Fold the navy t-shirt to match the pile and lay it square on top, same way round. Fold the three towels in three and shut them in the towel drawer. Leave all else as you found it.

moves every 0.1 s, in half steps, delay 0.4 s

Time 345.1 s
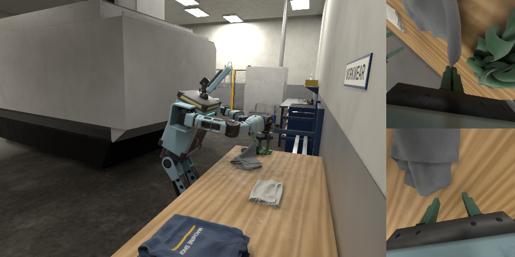C512 R630635679500600500595500531054e563589640 L632639752535570437533553578002e576587853

L490498483 B501510500
L494500487 B501508500
L495500491 B501505500
L497500494 B500503500
hold
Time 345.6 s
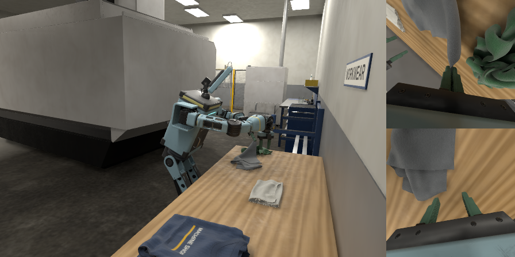C512 R633635686500600500595500532054e567589646 L632639753535570438533553578002e581597857

L498500500
hold
hold
hold
hold
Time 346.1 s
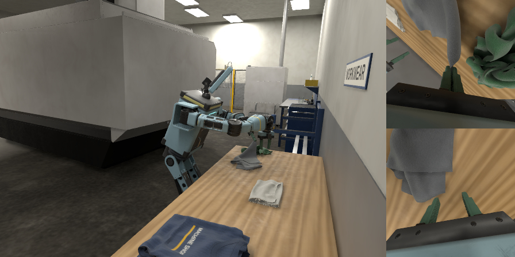C512 R634635688500600500595500531054e568589649 L632639753535570438533553578002e582601857

hold
R500502502500498500500
R500514514500488500500
R499528526500476500500
R498534530500472500500
R498532528500470500500
R497534526500470500500
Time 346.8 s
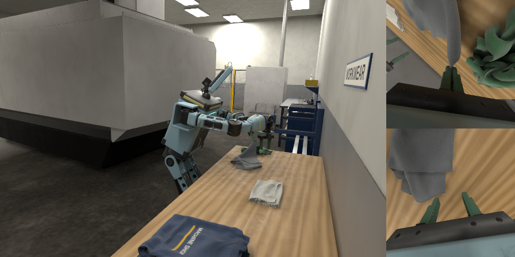C512 R634636688500600500594500533054e568589649 L632639753535570438533553578002e582600858

R497536524500470500500
R497534522500472500500
R498534518500472500500
R498536518500474500500
R498536516500478500500
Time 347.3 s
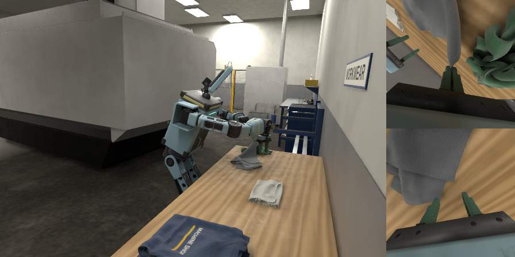C512 R634645696500600500582500557054e569593654 L632639753535570438533553578002e582600858

R496536514500478500500
R496538512500478500500
R496538512500478500500
R497536510500480500500
R498522504500488500500
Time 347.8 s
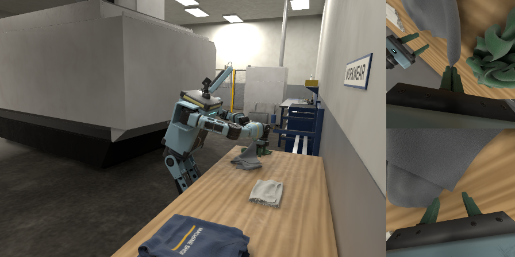C512 R633655700500600500566500575054e569597658 L632639753535570438533553578002e582600858

R500506500
R500500500
hold
hold
hold
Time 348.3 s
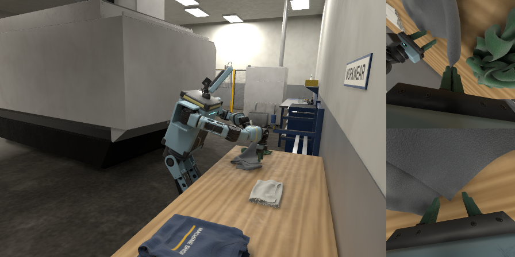C512 R632663703499600500553501585054e568601661 L632639753535570438533553578002e582600858

R500500498
R501500496
hold
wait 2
R500510500
R502522502
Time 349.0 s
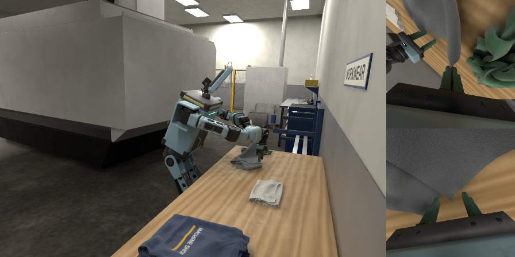C512 R632663702500600500553500585054e568601661 L632639753535570438533553578002e582600858

R502526502
R502522502
R502516500
R502510500
hold
hold
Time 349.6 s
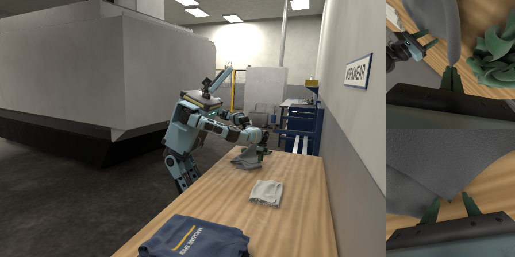C512 R633667702499600500553500585054e568603662 L632639753535570438533553578002e582600858

R500502500500500500495
hold
hold
hold
R500502500500500500494
hold
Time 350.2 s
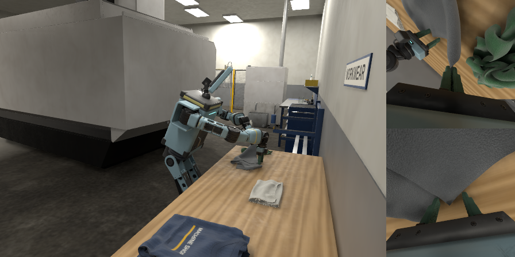C512 R633669702500600500553501585053e568604663 L632639753535570438533553578002e582600858

hold
hold
R500502500500500498493
hold
hold
hold
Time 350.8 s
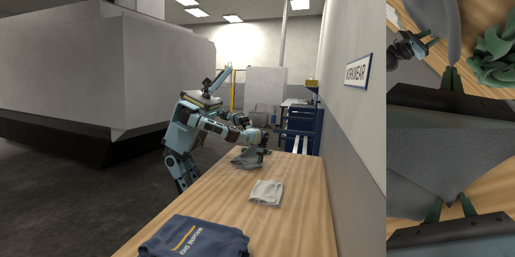C512 R633669703499600500553501585043e568604663 L632639753535570438533553578002e582600858

R500502498500500502495
hold
R500502500
hold
R500502500500500498493
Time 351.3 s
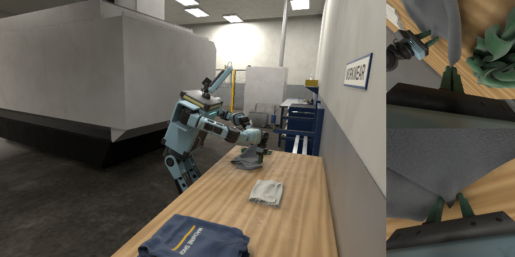C512 R633669703500600500553500585036e567604663 L632639753535570438533553578002e582600858

hold
hold
hold
R498502500500500500494
hold
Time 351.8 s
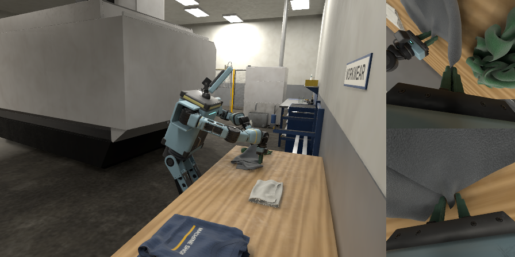C512 R633669702500600500553500585025e567604663 L632639753535570438533553578002e582600858

hold
hold
R500502500500500502494
hold
R500502500
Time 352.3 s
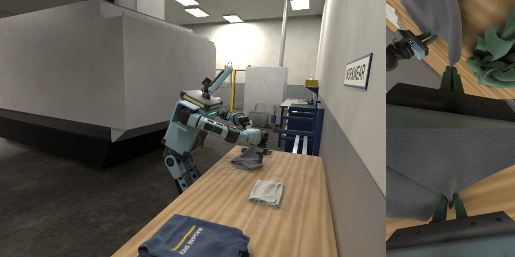C512 R633669702500600500553500585019e567604662 L632639753535570438533553578002e582600858

hold
R500502500500500500494
R500502500500500500494
hold
hold
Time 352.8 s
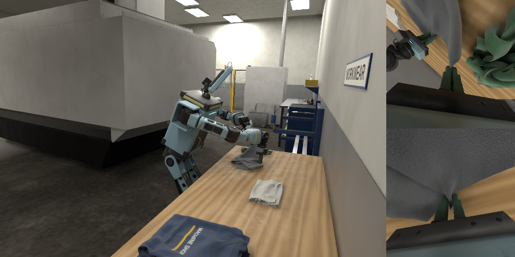C512 R633669702500600500553501585013e567604663 L632639753535570438533553578002e582600858

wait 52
R496486498500504498500
R493468495500508498500e501484474
R493460495500510500500e503478474
R493460495500510502500e502482482
R490462497500510502500e498486482
R493458495500510500500
